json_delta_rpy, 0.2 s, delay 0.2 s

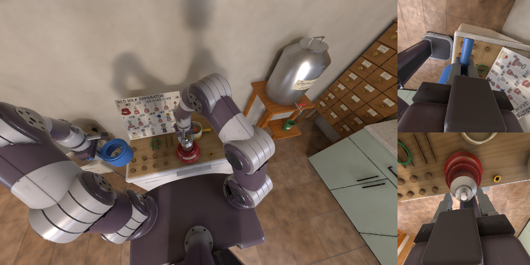R 402 -25 210, -1 0 -100, 0 -100 0, 60. L 350 390 289, 1 0 -100, 100 1 1, 18. Base. Camera 10 -13 886, 52 -12 -84, -22 -98 0

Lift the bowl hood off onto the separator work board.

{"right": {"position": {"x": 0.2, "y": 0.3, "z": -1.3}}, "left": {"position": {"x": 0.4, "y": 0.2, "z": -0.2}, "grip": 0.00}}
